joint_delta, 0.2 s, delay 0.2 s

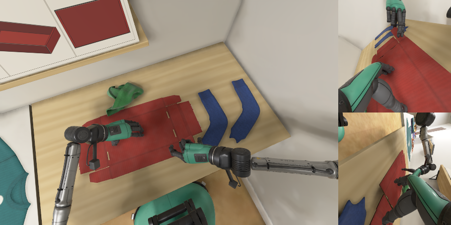R joints 53 84 -83 139 22 -22 -13, 384 -163 56, 67 -5 -74, 6 100 -2, 96, tips 15 -10 124, 24 104 125, 6 104 125, -10 40 66, -22 39 59. L joints 42 19 -33 82 66 -83 -61, 505 47 15, 2 -3 -100, 1 100 -3, 96, tips 16 12 122, 21 -106 124, 4 -106 125, -13 -107 122, -28 -104 102. Torso joints 241. Base. Camera 300 -54 676, 35 -14 -93, -38 -93 0

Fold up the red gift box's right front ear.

R503488503499504488499488t500507500i500493501m500491500r500500500l500500500 L500496488480487502498491t502497501m500508503 T499 B500500500
